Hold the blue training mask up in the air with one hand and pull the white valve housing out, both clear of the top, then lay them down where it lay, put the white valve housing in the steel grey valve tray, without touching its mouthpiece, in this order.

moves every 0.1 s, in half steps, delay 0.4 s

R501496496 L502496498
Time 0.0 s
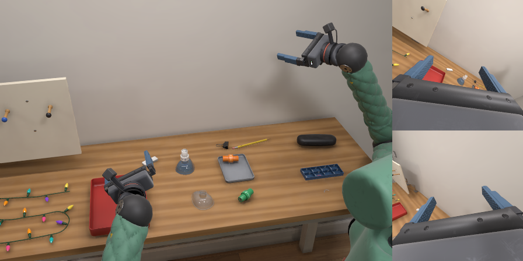C534 R573637579426507566560464571110e679736570 L448686488479507598590463522110e442740324

hold
L500494500502500500500
L499488504506500501500e500502510
L500482510510500500500e498498514
L500476516512500500500e497498519
L501470520514500500500e496498525
L502464526518502501500e494496529
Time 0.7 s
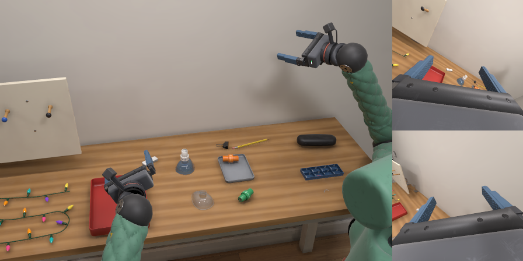C534 R573637579426507566560464571110e679736570 L448686488479506598590463521110e442740324

L505458530523504503500e495494533
L509456533525506502500e496494537
L516454536525508504500e496496543
L524454539525512504500e495492547
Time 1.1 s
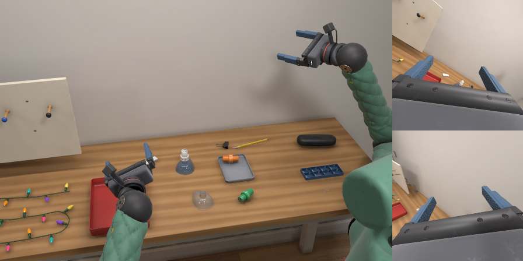C534 R573637579426507566560464571110e679736570 L448679494480494598591461516110e441739328

L533454542525516506500e496492551
L541456544524520509500e496490555
L551462545522522509500e496486555
L560468548518526511500e497484559
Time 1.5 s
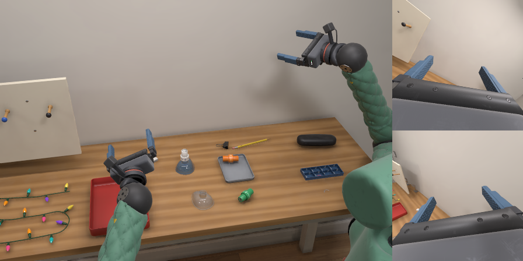C534 R573637579426507566560464571110e679736570 L451670502487476596592462503110e440737336

L568480548514530514500e497482557
L577494551509534517500
L581506550501534518500
L587522553495536521500e502478564
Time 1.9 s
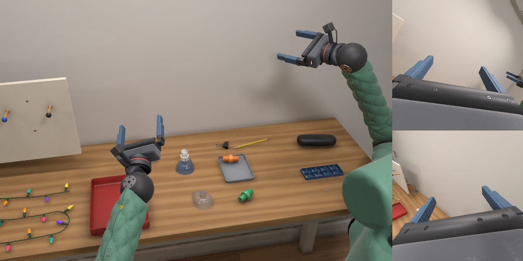C534 R573637579426507566560464571110e679736570 L460664511503464593594468485110e439733346

L587536552489536522500e504478564
L581552550481534523500e506480564
L577566551474530526500e508480568
L571580552468526527500e508474566
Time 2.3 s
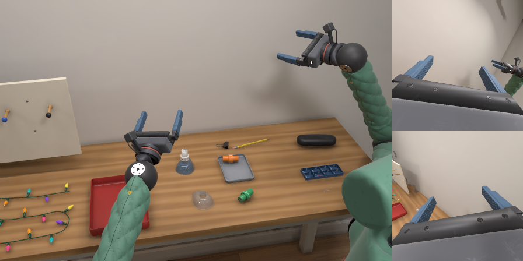C534 R573637579426507566560464571110e679735570 L477666523530464588590481462110e439729358

L558588548462520528500e510474563
L545596546458516529500e512476565
L531600542456510529500e514476565
L516602538456504529500e513474559
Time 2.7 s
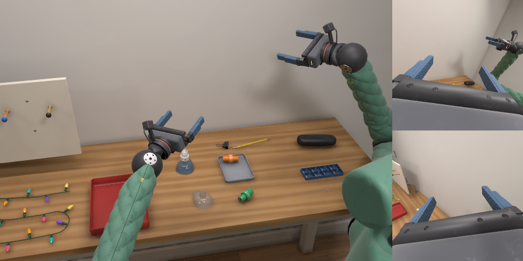C534 R573637579426507566560464571110e679735570 L492679534553486584583487445110e440724370

L505598534456498529500e513470557
L492592529456494529500e514472554
L482586525458488529500e516478552
L475576522462484528500e518482554
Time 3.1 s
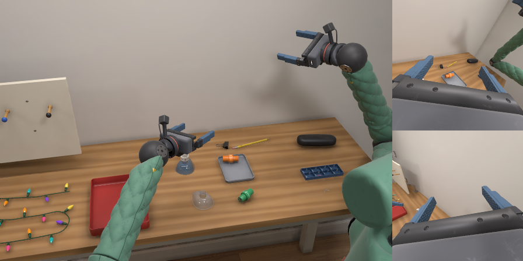C534 R573637579426507566560464571110e679735570 L499701544559522578581486442110e442719381

L468568517465482526500e517486548
L464556516469482525500e517482546
L461548510473480522500e514480536
L465538507477480522500e513482534
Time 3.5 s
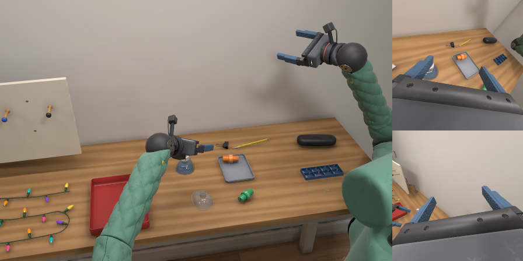C534 R573637579426507566560464571110e679735570 L495721550544558569588487454110e444714390

L468528505483482519500e513488530
L472520504486484514500e512494526
L478514503490488512500e512496526
L484510500491490509500e512500524
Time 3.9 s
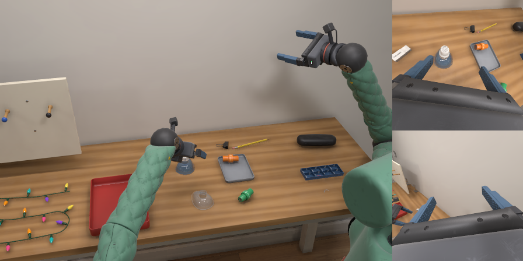C534 R573637579426507566560464571110e679735571 L488731553527573562594493467110e446709396

L490504500
L495500497498496502500
L499498496
hold
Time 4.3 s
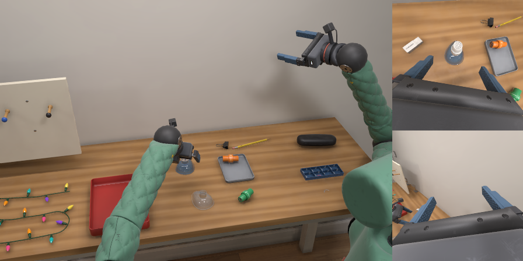C534 R573637579426507566560464571110e679735570 L483735554514581557597499477110e448707400

hold
hold
hold
hold
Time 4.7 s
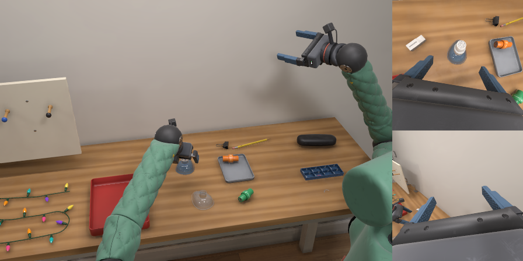C534 R573637579426507566560464571110e679735570 L482735554513581557597500478110e448707400

L501494496
hold
L501494496
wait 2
R491498495499496496460 L503510504500500500486
R479500493497492492460 L506526513
